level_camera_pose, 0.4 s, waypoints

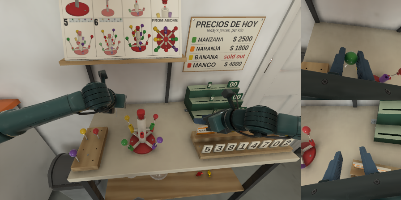R 208 361 375, -35 64 69, 89 0 45, 37. L -145 317 428, -3 66 75, 100 6 -1, 24. Base. Head -5 35. Camera 497, 0 58 82, 100 0 0
R552590344465564569589500545037 L464579357497566575600506499024 B500500500 E500500

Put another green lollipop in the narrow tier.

L501572348489567574597525491020
